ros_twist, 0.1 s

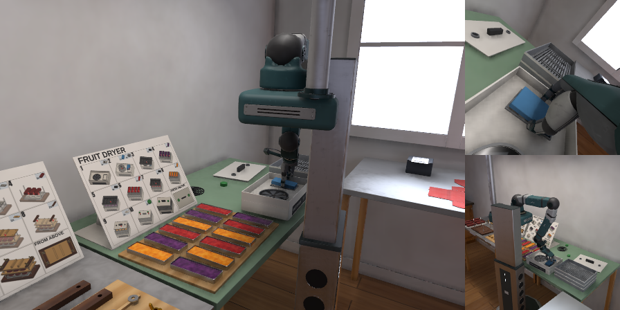R 94 -321 71, 12 -3 -99, -12 -99 2, 30, tips 16 14 124, 16 74 125, 6 45 63. Base. Camera -163 1034 548, 33 -91 -26, -94 -35 2

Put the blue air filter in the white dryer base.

twist: {linear: {x: 0.001, y: -0.002, z: -0.026}, angular: {x: 0.02, y: 0.01, z: 0.02}}
gripper: {position: 0.014}
thumb: {thumb_x: 0.000, thumb_y: 0.000, thumb_z: 0.000}
index: {index_x: 0.000, index_y: 0.000, index_z: 0.000}
middle: {middle_x: 0.000, middle_y: 0.000, middle_z: 0.000}
cmd_vel: {linear: {x: 0.000, y: 0.000}, angular: {z: 0.00}}
